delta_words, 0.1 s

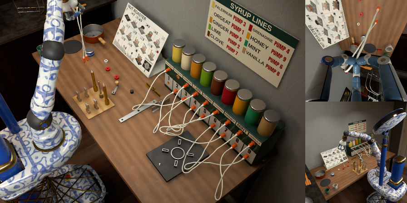R -400 900 1376, 14 89 43, -99 16 0, 3, tips 0 -10 133, 8 6 133, -7 5 133. Base. Camera 1324, 0 76 65, 100 0 0

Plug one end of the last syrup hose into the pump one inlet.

R right 0 close 3t500506496i494495495m505496496
